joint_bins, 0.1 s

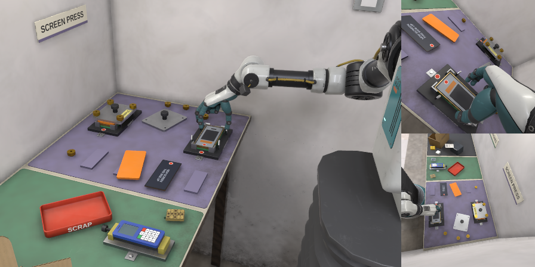R joints -4 58 94 59 -51 -3, 439 -510 74, 0 -1 -100, 99 10 0, 69, tips 15 6 125, 24 90 126, 6 90 125, -10 40 65, -21 39 59. Torso joints 406. Base. Camera 254 596 687, 18 -85 -50, -97 -22 4

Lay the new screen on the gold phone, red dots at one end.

122 138 130 147 133 112 193 128 128 128 128 128 128 128 128 128 128 128 128 128 128 128 128 128 128 128
